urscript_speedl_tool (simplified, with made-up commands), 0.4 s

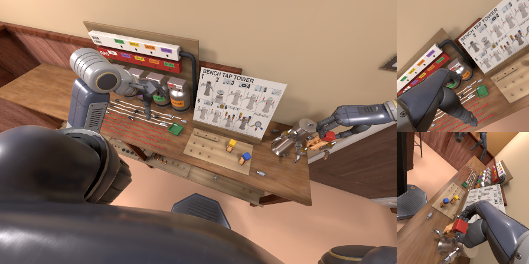R 459 400 240, 0 100 0, -94 0 33, 27, tips 15 25 124, 24 67 125, 6 67 125, -10 43 56, -22 42 51. L -162 375 358, 0 100 0, -33 0 -94, 96, tips 15 12 123, 21 -106 124, 4 -106 125, -13 -107 122, -28 -104 102. Base. Camera 1506, 0 85 53, 100 0 0

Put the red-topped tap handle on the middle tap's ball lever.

right: speedl(in_tool([0.001, 0.003, 0.034, 0.00, 0.00, 0.00]), a=5)
right: rq_move(223)
right: set_thumb([0.000, 0.000, 0.000])
right: set_index([0.000, 0.000, 0.000])
right: set_middle([0.000, 0.000, 0.000])
right: set_ring([0.000, 0.000, 0.000])
right: set_little([0.000, 0.000, 0.000])
left: speedl(in_tool([0.000, 0.000, 0.000, 0.00, 0.00, 0.00]), a=5)
left: rq_move(0)
left: set_thumb([0.000, 0.000, 0.000])
left: set_index([0.000, 0.000, 0.000])
left: set_middle([0.000, 0.000, 0.000])
left: set_ring([0.000, 0.000, 0.000])
left: set_little([0.000, 0.000, 0.000])
set_base([0.000, 0.000, 0.000])
